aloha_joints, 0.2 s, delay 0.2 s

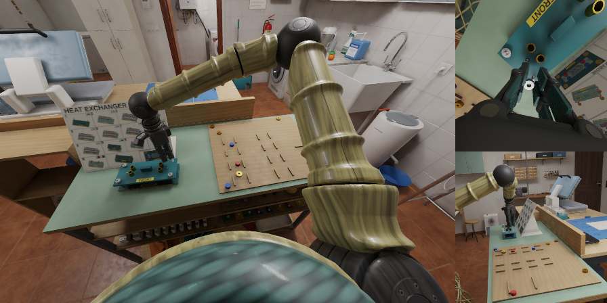R joints 116 19 66 108 -69 -70 -29, 637 77 117, -1 -1 -100, 94 33 -1, 19. Torso joints 606. Base. Head -19 46. Camera 127 -26 596, 66 -23 -71, -33 -94 0
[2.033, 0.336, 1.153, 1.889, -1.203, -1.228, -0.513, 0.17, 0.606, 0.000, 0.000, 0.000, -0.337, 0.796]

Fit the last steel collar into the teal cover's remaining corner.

[2.011, 0.302, 1.146, 1.863, -1.227, -1.208, -0.505, 0.09, 0.607, 0.000, 0.000, 0.001, -0.336, 0.796]
